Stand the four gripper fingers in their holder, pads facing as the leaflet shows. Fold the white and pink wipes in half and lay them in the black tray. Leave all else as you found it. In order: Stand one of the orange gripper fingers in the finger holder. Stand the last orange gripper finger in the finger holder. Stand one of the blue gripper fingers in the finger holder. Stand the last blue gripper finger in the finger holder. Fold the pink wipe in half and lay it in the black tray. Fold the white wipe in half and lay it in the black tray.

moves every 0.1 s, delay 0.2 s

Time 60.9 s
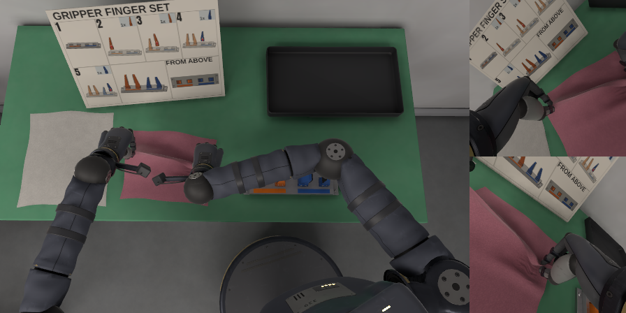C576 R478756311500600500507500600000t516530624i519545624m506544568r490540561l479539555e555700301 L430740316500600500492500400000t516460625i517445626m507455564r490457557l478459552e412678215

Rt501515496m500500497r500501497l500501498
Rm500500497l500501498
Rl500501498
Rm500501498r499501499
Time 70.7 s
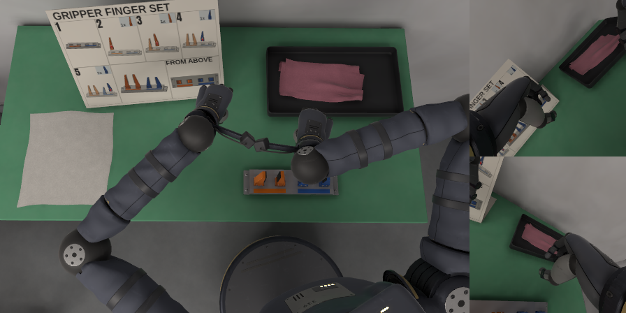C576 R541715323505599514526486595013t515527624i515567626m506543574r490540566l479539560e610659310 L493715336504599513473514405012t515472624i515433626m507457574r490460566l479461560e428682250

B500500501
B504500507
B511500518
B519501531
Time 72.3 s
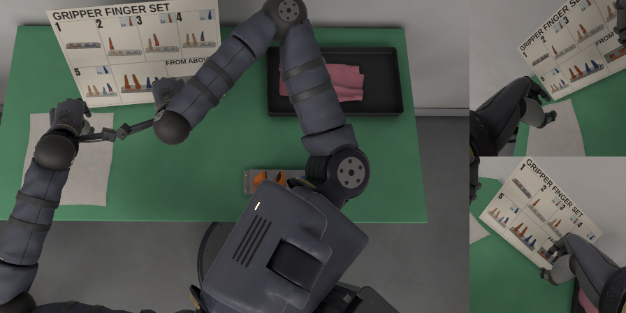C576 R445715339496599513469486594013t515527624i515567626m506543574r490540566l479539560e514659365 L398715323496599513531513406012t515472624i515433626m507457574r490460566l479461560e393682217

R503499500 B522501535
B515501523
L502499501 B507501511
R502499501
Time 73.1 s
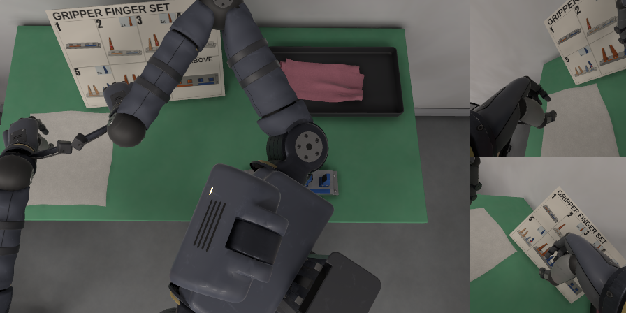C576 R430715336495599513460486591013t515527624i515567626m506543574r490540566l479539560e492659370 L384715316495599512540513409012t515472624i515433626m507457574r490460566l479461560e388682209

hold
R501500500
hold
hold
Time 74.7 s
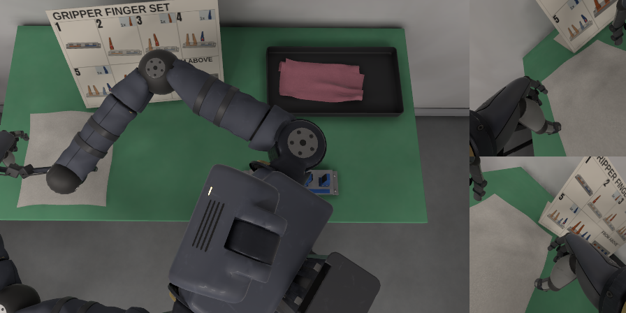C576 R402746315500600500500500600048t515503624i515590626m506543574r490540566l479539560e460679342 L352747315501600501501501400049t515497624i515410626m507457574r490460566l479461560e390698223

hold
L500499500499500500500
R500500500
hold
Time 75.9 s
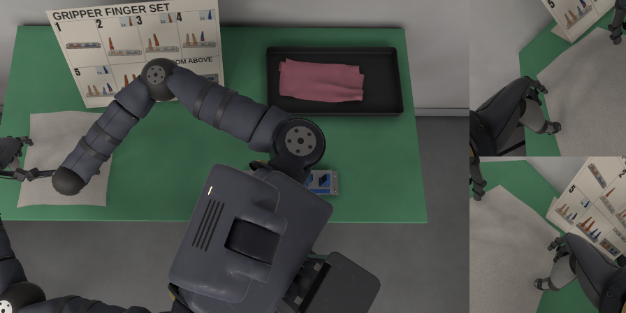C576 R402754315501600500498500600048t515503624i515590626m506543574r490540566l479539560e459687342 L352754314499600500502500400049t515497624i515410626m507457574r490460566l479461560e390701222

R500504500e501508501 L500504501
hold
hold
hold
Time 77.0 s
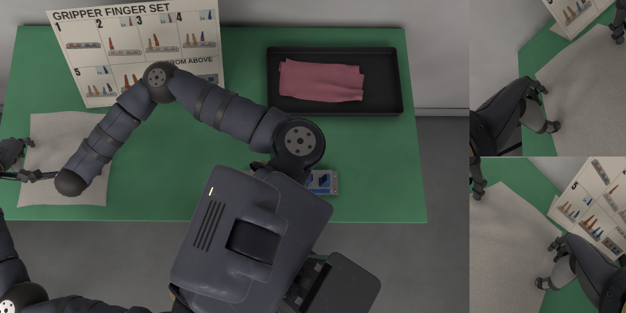C576 R402756315501600500498500600043t515507624i515586625m506543574r490540566l479539560e459689342 L352756314499600500502500400045t515494624i515412625m507457574r490460566l479461560e390702222

Rt500505500i500494500 Lt500496500i500505500
Rt500505500 Lt500496500i500505500
Ri500495500 Lt500496500i500505500
Rt500505500i500495500 Lt500496500i500505500
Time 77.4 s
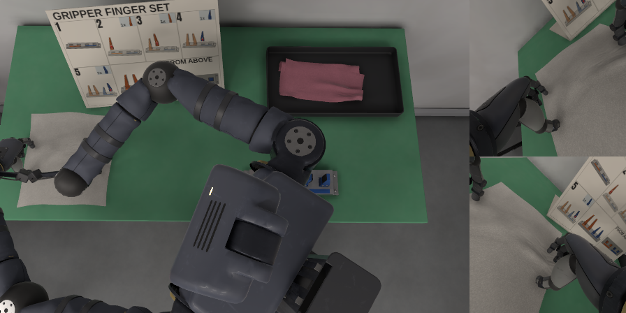C576 R402756315500600500498500600037t515510624i515580625m506543574r490540566l479539560e459689342 L352756314499600500502500400040t515491624i515414625m507457574r490460566l479461560e390702222

Li500505500
Rt500505500i500495500 Lt500496500i500505500
Li500505500
Rt501505500i501495500 Lt501496500i501505500
Rt501505500 Li501505500
Ri500495500 Lt500496500i500505500
Rt500505500i500495500 Lt500496500i500505500
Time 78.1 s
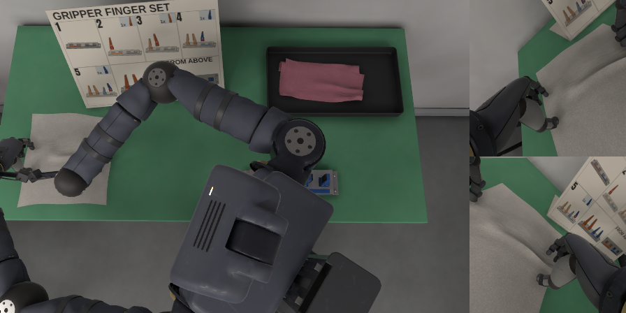C576 R402756315500600500498500600029t515514624i515575625m506543574r490540566l479539560e459689342 L352756314499600500502500400031t515485624i515420625m507457574r490460566l479461560e390702222

Rt500505500i500495500 Lt500496500i500505500
Rt500505500i500494500 Lt500496500i500505500
Rt500505500i500493500 Lt500496500i501506500
Rt500505500i500493500 Lt500495500
Rt500505500 Li501506500
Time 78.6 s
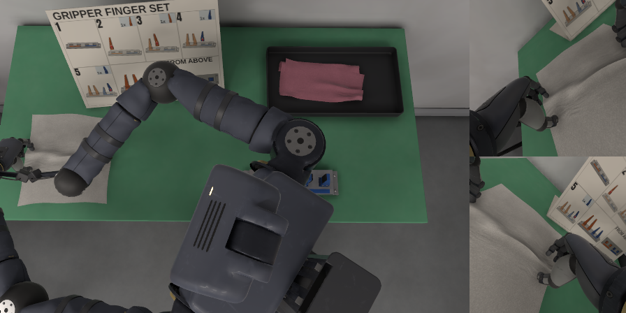C576 R402755315500600500498500600025t515518624i515573626m506543574r490540566l479539560e459689342 L352755314499600500502500400027t515482625i514423626m507457574r490460566l479461560e390702222

Rt500505500i500497499 Lt500495500i500506500
Rt500505500 Lt500495500i500507500
Rt500505500 Lt500495500i500507500
Rt500505500 Lt500494499i500508499
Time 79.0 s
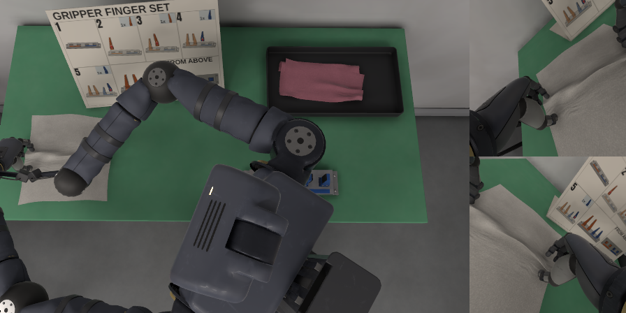C576 R402755315500600501498499600019t515523625i514571626m506543574r490540566l479539560e459689342 L352755314499600500502500400022t515478625i515425626m507457574r490460566l479461560e390702222

Rt500506500 Lt500494499i501509499
Rt500506500i500499500 Li501509499
Rt500507499 Lt500496500
Rt500505499i501497500 Li501506500
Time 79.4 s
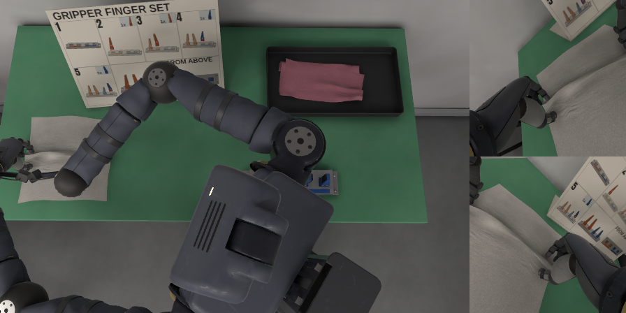C576 R402755314500600500498500600015t515526625i515569625m506543574r490540566l479539560e459689342 L352755314499600500502500400014t515473624i515432626m507457574r490460566l479461560e390702222

Rt500511497i501491498m500500499r500500499l500500499 Lt500496500i500505500
Rt501516496i502486497m500500497r500500497l501500497 Lt500495500i501506500
Rt501516495i501487496m500500497 Lt500495500i501507500
Rt501511497m500500497r500500497l501501497 Lt500495500i501508500
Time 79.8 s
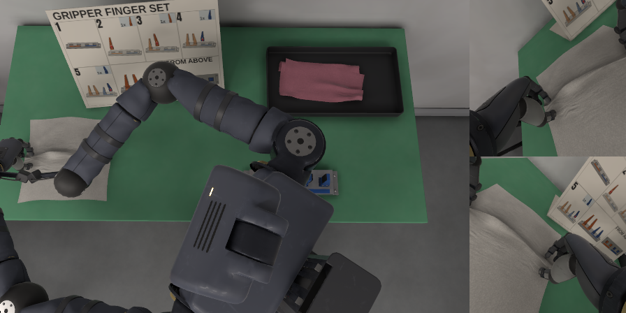C576 R402756314500600500498500600006t515531624i516563624m506543573r490540565l479539559e459689342 L352755314499600500502500400008t515469625i515437626m507457574r490460566l479461560e390702222

Ri501495499m500500497r500500497 Lt500495500i501509499
Rm500500497r500500497l500500498 Lt499495500i500504499
Rt501506498m500500497r500500497l500500498 Lt499495500
Rt501507498i501493498m500500497l500500498 Lt500495500
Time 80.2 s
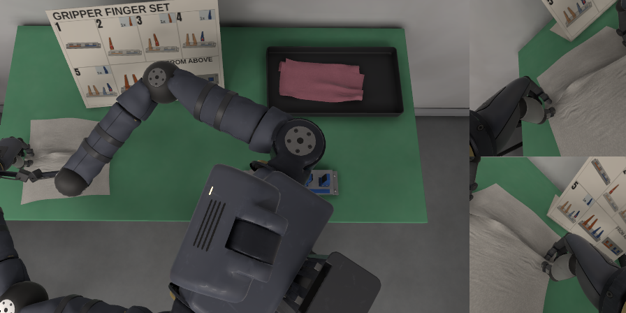C576 R402756315501600500498500600000t516541622i517556623m507543569r490540561l479540555e459689342 L352755314499600500502500400000t515463625i516442627m507457574r490460566l479461560e390702222

Rm500500497r500501497l500501498 Lt500494500
Rt501508498m500500497l500501498 Lt500493499
Ri501492497 Lt500493499
Rt501509497m500501498r499501499l500501499 Lt501493497i502511497l500500499
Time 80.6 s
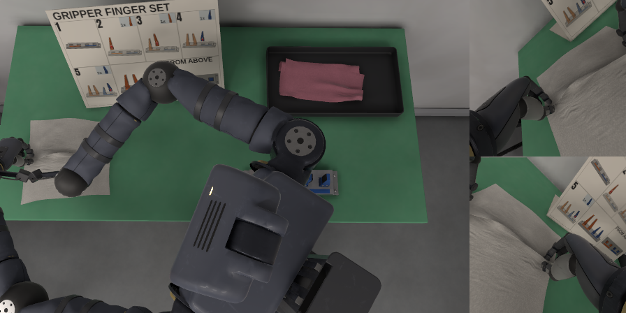C576 R402756315501600500498500600000t516541622i517556624m507543565r490541558l479541553e459689342 L352755314499600500502500400000t515459626i515441627m507456574r490460566l479461560e390702222

Rl500501499 Lt501488495i503516495m500500497r500500497l500500498
Rm500501499r500501499 Lt501483493i504520493l501500497
Rr500501499 Lm500500497r500500497
Rr500502499 Li501517494m500500497r500500497l501500497
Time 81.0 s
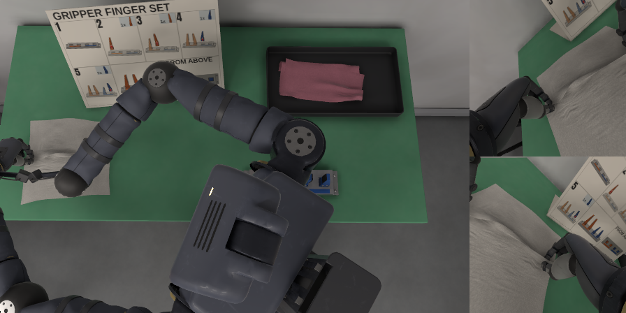C576 R402756315500600500498500600000t516541623i517556624m507544563r490542557l478542551e459689342 L352755314499600500502500400000t516455624i517446626m507456572r490460564l479461558e390702222

Lm500500497r500500497
Lt501486495m500500497r500500497l500500498
L499502499500500500500m500500497r500500497l500500498
Lm500500497l500500498
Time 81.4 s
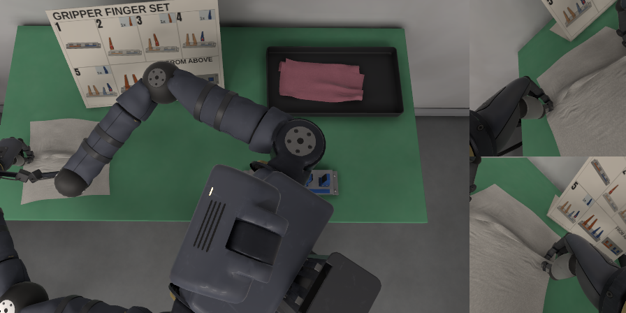C576 R402756315500600500498500600000t516541623i517556624m507545563r490543556l478542551e459689342 L352755314499600500502500400000t514455624i516446626m507456568r491460561l479461555e390702222

Lm500500497r500499498l500499498
Lm500500497
Lm500499498r499499499l500499499
Rt501508497i501492497 Lt503486495i503515494r499499499l500499499
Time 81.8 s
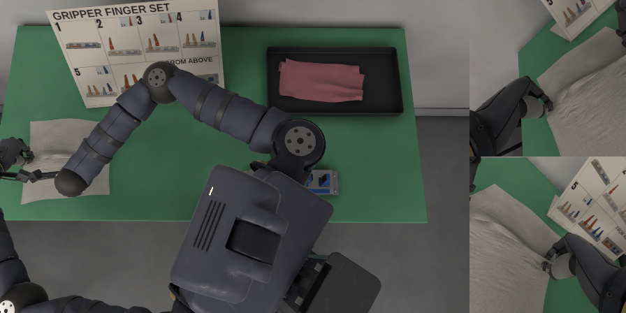C576 R402756315501600500498500600000t516541623i517556624m507545563r490543556l478542551e459689342 L352755314499600501502501400000t513455624i516446626m507456565r491460558l479460552e390702222

Rt501506498i501494498 Lt503488496i503513495m500499499
R500499500t500505499i500495499 L499501499t502489496i502512495r500499499l500499499
R500495500t500504499i500496499 L500498500t502490497i501512496r500498499
R500491500 L500494500t502491497i501511496
R500485500 L500486500
R500479500 L500480500t503491497i501510496
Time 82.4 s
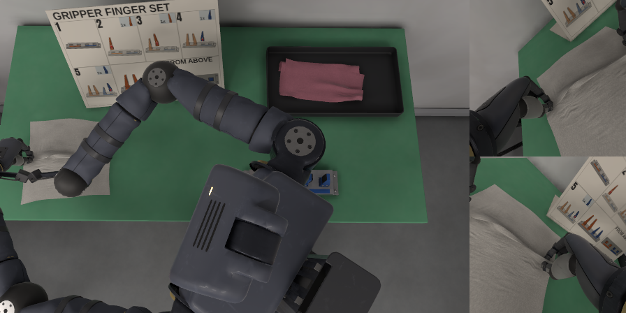C576 R402755315501600500498500600000t515541623i516556624m507545563r490543556l478542551e459688342 L352755314499600500502500400000t513455625i517446626m507455563r490458556l478459551e390701222

R500475501e501481501 L501476500
R500475500t500503499r500500501e501473499 L501474500m500500501l500500501
R500478500m500500501e501478499 L500477500t503492497
R500484500i500497499l500499501e501484499 L500483500t503493497i502509497r500500501
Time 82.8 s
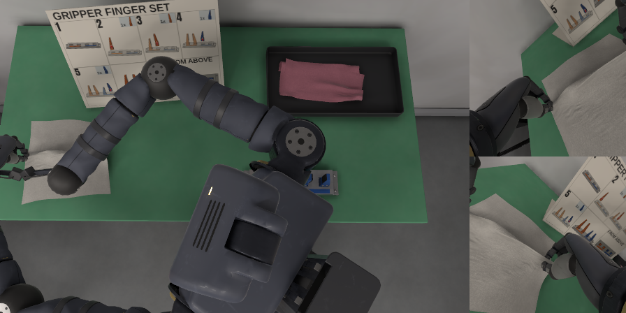C576 R402745315500600500498500600000t515541623i516556624m507545563r490543556l478542551e460680342 L352746314499600500502500400000t513455625i516446626m507455563r490457556l478458551e389697221

R500492501r500499500e501489499 L500492500
R500497500 L500498500t502496498i501506498m500500501
Lt502497499m500501502r500501502l501501501
Rl501500500 Li501505499m500501503l501501502
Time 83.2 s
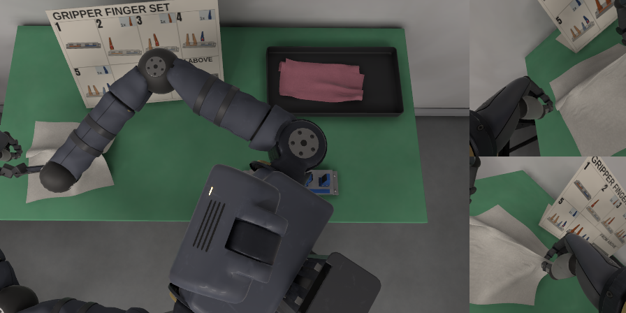C576 R402740315501600500498500600000t515541623i516557624m507545564r490543557l478541552e460675342 L352740314499600500502500400000t513456624i517446626m507455564r490457557l478458552e389695221

Lt502497499i501504499
L501501501t501507501i499494501m500500503r500500502l500500502
L501502501499500500500t501526502i498476502m500500505r500501505
L502504501t501533501i498467500m499500506l501503504
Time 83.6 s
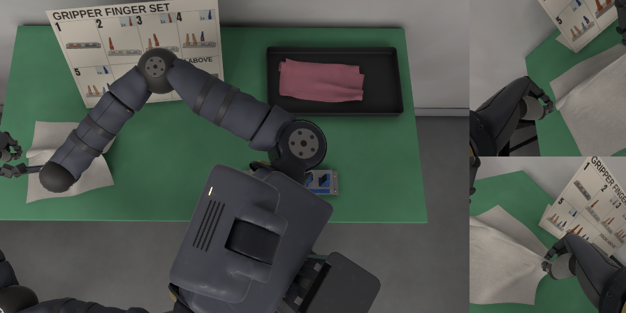C576 R402740315501600500498500600000t515541623i516557624m507545564r490542557l478541552e460675342 L352740314499600500502500400000t514458624i517446626m507456567r490458559l479459553e389695221

L502504502499500500500t500531498i499471498m499500505r500500503l501502504
L503505502498500500500t500518498m500500502r500500502
L503505502i500494499m500500502r500500502
L503505502498500500500t500502500i500499500m500500501l500500501
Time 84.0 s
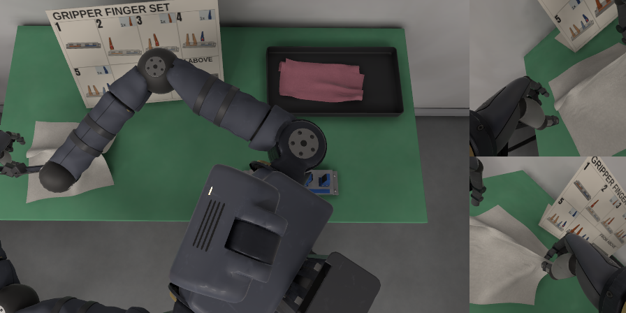C576 R402740315501600500498500600000t515541623i516557624m507545564r490542557l478541552e460675342 L352742314500600499502499400043t515492625i515412626m506456573r490459564l479462558e389695222

L502505501r500501501
L502504501499500500500i500501500l500499501
L502505501498500500500
L503505502
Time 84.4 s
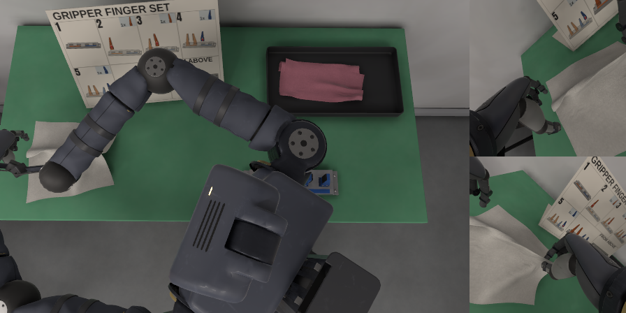C576 R402740315501600500498500600000t515541623i516557624m507545564r490542557l478541552e460675342 L354744315500600496502496400049t515497625i515409626m506456574r490460566l479462559e390696224

L503504502499500500500
L503504502498500500500
L503505502
L502505502499500500500
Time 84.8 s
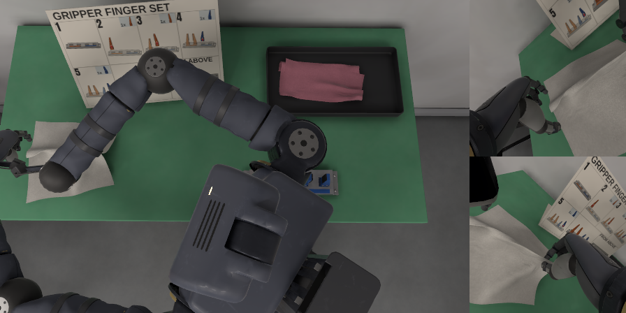C576 R402740315501600500498500600000t515541623i516557624m507545564r490542557l478541552e460675342 L355746316500600494502494400048t515496625i515410626m506456574r490460566l479461560e390696225

L502505501499500500500
L502504501498500500500
L503505501
L502506501499500500500
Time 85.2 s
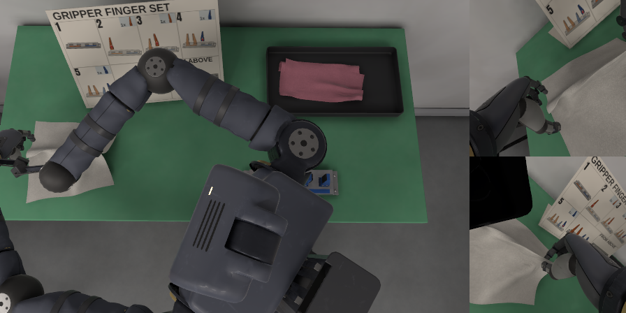C576 R402740315501600500498500600000t515541623i516557624m507545564r490542557l478541552e460675342 L356748316500600492502492400048t515496625i515410626m506456574r490460566l479461560e390697227

L501508501
L501508501
L501509501
L500509501e500501504
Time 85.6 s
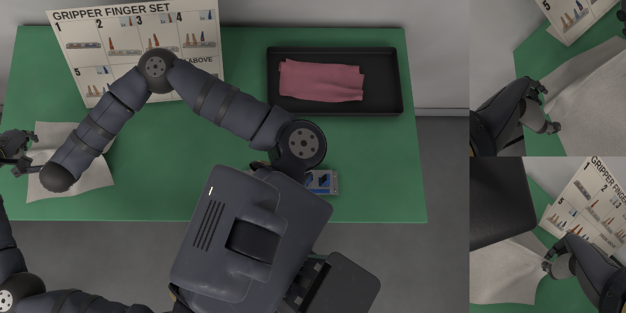C576 R402740315501600500498500600000t515541623i516557624m507545564r490542557l478541552e460675342 L356752317500600490502490401048t515496625i515410626m506456574r490460566l479461560e391698228

L500509502
L500505506500500500500
L500502510
L500501513
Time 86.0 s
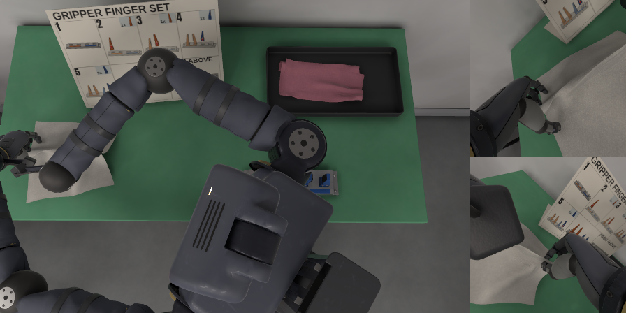C576 R402740315501600500498500600000t515541623i516557624m507545564r490542557l478541552e460675342 L356755318500600490502490400048t515496625i515411626m506456574r490460566l479461560e391699229

L500501515i500495499
L500501515i500494499
L500501514
L501496510501500500500i499494500
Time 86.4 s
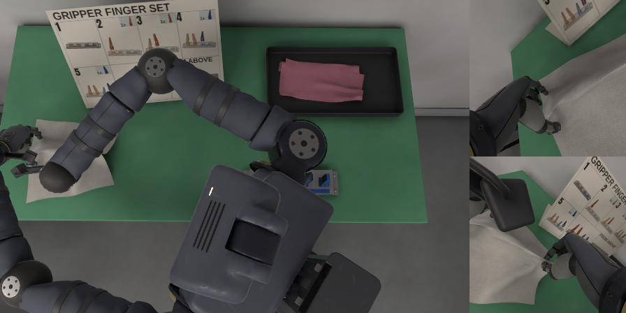C576 R402740315501600500498500600000t515541623i516557624m507545564r490542557l478541552e460675342 L356755323500600490502490401047t515496625i515414626m506456574r490460566l479461560e393699236

L501491505503500500500i499494500
L500488498504500500500i500499500
L500488492504500500500i500502500
L501492486504500500500i500503500
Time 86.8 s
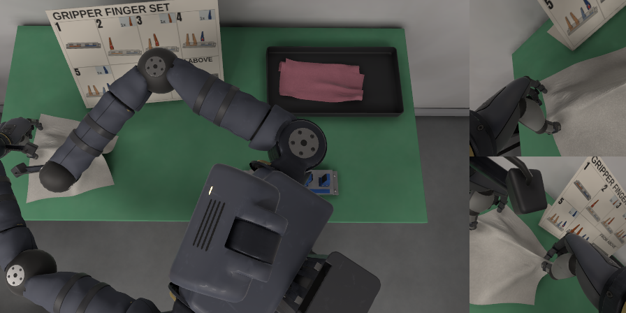C576 R402740315501600500498500600000t515541623i516557624m507545564r490542557l478541552e460675342 L356752326500600493501493400050t515496625i514407625m506456574r490460566l479461560e393698237

L501496482504500500500i500502500
L501498483503500500500
L501499487502500500500
hold
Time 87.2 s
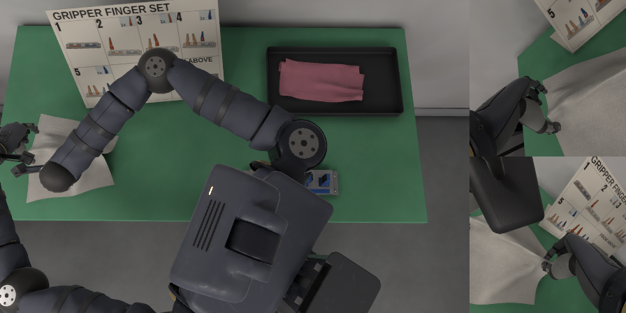C576 R402740315501600500498500600000t515541623i516557624m507545564r490542557l478541552e460675342 L357749320500600499502499400049t515496625i515410625m506456574r490460566l479461560e390699226

hold
L500499500
hold
hold
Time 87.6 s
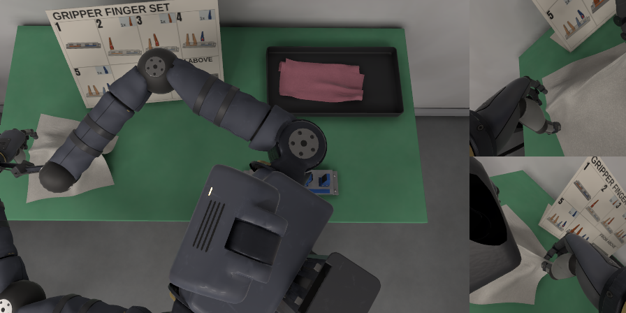C576 R402740315501600500498500600000t515541623i516557624m507545564r490542557l478541552e460675342 L357749318500600500502500400049t515496625i515410625m506456574r490460566l479461560e390700223

hold
L502507500500501500500
L504514499500503500500e501504498
L504515499
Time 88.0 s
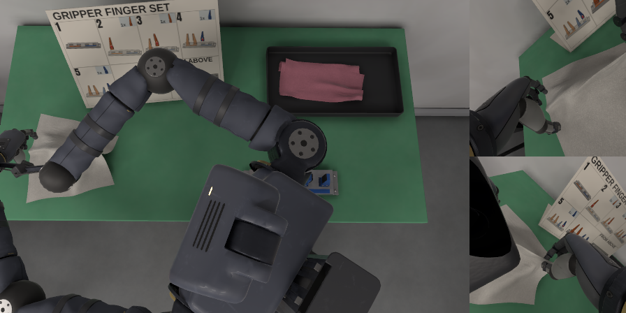C576 R402740315501600500498500600000t515541623i516557624m507545564r490542557l478541552e460675342 L357749318500600500501500400049t515496625i515410625m506456574r490460566l479461560e390700223

L502511499
L501508500
L500505500
L500502500
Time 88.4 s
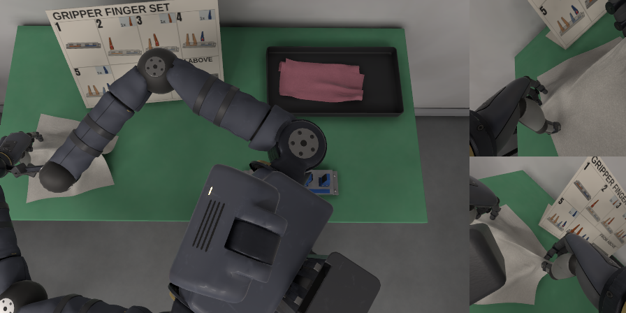C576 R402740315501600500498500600000t515541623i516557624m507545564r490542557l478541552e460675342 L358755317500600500499500400049t515496625i515410625m506456574r490460566l479461560e390702223

L500501500
hold
Lt501500500
Lt500497500i500505500
Lt500496500
Li500506500
Lt500496500i500506500
Lt500496500i500506500
Lt501496500i501506500
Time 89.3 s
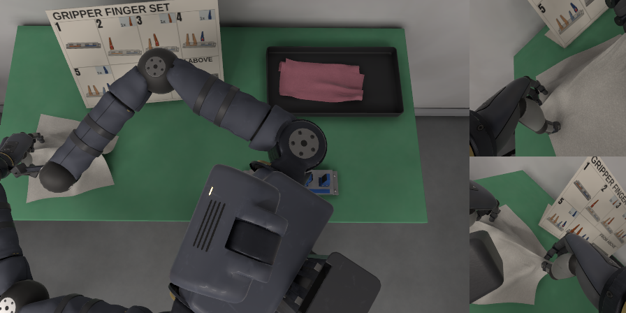C576 R402740315501600500498500600000t515541623i516557624m507545564r490542557l478541552e460675342 L358756318500600500499500400044t514494624i514415625m506456574r490460566l479461560e390702223

Lt501496500i501506500
Lt500496500i500506500
Lt500496500
Lt500496500i500505500
Lt500496500i500505500
Lt500496500
Lt501496500i501505500
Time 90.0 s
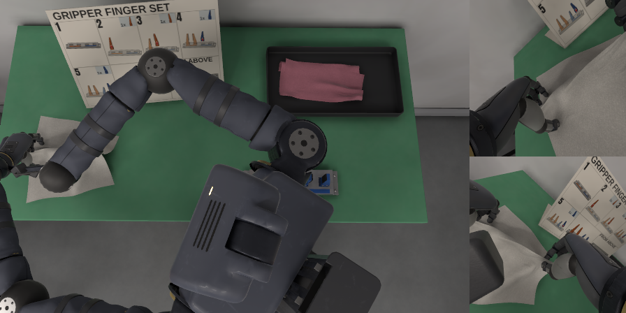C576 R402740315501600500498500600000t515541623i516557624m507545564r490542557l478541552e460675342 L358756318500600500499500400036t515489624i514421625m506456574r490460566l479461560e390702223

Lt501496500i501505500
Lt500495500
Li500505500
Lt500496500
Lt500496500i500505500
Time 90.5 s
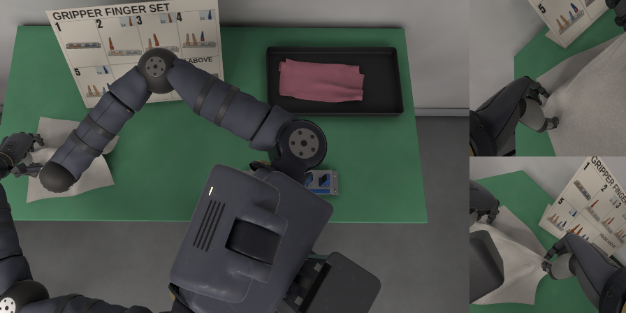C576 R402740315501600500498500600000t515541623i516557624m507545564r490542557l478541552e460675342 L358756318500600500499500400030t515485624i515423625m506456574r490460566l479461560e390702223

Lt500495500i500505500
Li500506500
Lt500495500
Lt500496500i500507500
Lt500495500i501507500
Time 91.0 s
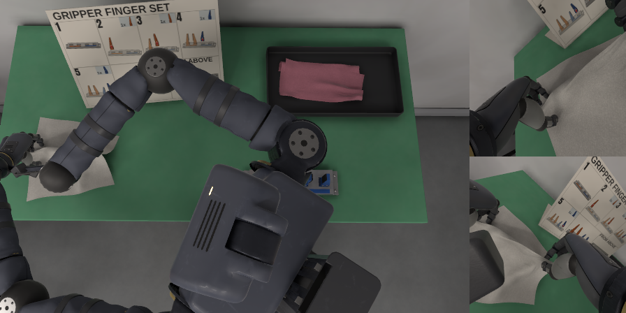C576 R402740315501600500498500600000t515541623i516557624m507545564r490542557l478541552e460675342 L358755318500600500499500400025t515480625i514424626m506456574r490460566l479461560e390702223

Lt500495500i501508500
Lt500495500i501503499
Lt500495500
Lt500495500
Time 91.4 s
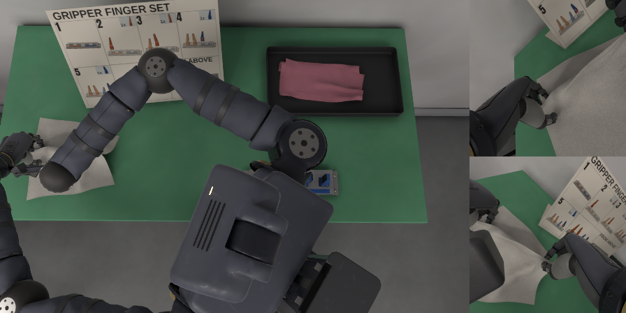C576 R402740315501600500498500600000t515541623i516557624m507545564r490542557l478541552e460675342 L358755318500600501499501400018t515474625i515427626m506456574r490460566l479461560e390702223

Lt500495500i500501500
Lt500495500
Lt500494500
Lt500493499
